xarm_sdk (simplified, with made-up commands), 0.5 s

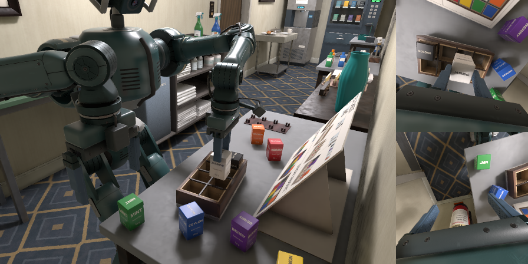R 382 -367 219, 1 0 -100, 0 100 0, 110. L 448 -58 148, -1 0 -100, 12 -99 0, 46. Base. Camera 732 -622 516, -48 76 -44, 84 55 2
right.set_servo_cartesian([381.7, -367.4, 219.3, -179.9, 0.4, -180.0])
right.set_gripper_position(850)
left.set_servo_cartesian([448.0, -57.7, 148.0, -179.8, 0.3, 7.1])
left.set_gripper_position(355)
base.move(0.0, 0.0, 0.0)

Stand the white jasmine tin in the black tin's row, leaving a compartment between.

right.set_servo_cartesian([381.6, -367.2, 219.3, -179.9, 0.5, -180.0])
left.set_servo_cartesian([450.6, -62.3, 136.5, -180.0, 0.1, 7.2])
left.set_gripper_position(317)
base.move(-0.2, 0.0, 0.0)
